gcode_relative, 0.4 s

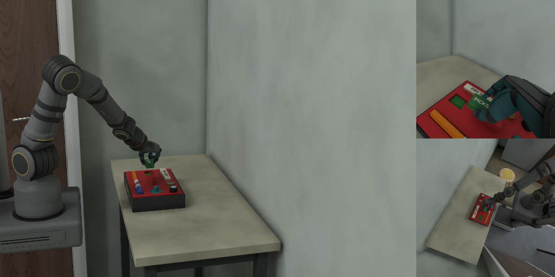R 414 243 120, -6 49 -87, 99 12 0, 13, tips 13 21 104, 13 57 106, 5 38 53. Base. Camera 176 -1486 703, 24 93 -28, 97 -25 1

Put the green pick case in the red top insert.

G91 G1 X7.0 Y47.3 Z-32.9 A0.8 B0.2 C-4.6 S0.0
